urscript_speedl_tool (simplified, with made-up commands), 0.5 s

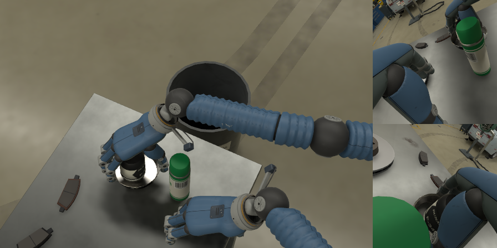R -134 1581 754, -1 100 -8, -98 -3 -22, 138, tips 35 -11 197, 37 154 198, 7 153 200, -24 144 193. L 79 1488 532, 0 100 0, 99 0 -12, 154, tips 26 17 196, 37 -167 199, 7 -168 200, -22 -169 194. Camera 2553, 1 86 50, 100 -2 0

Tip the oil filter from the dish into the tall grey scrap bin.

right: speedl(in_tool([-0.002, -0.004, -0.026, -0.02, 0.07, 0.01]), a=5)
right: rq_move(50)
right: set_thumb([0.000, 0.000, 0.000])
right: set_index([0.000, 0.000, 0.000])
right: set_middle([0.000, 0.000, 0.000])
right: set_ring([0.000, 0.000, 0.000])
left: speedl(in_tool([0.000, 0.000, 0.000, 0.00, 0.00, 0.00]), a=5)
left: rq_move(0)
left: set_thumb([0.000, 0.000, 0.000])
left: set_index([0.000, 0.000, 0.000])
left: set_middle([0.000, 0.000, 0.000])
left: set_ring([0.000, 0.000, 0.000])
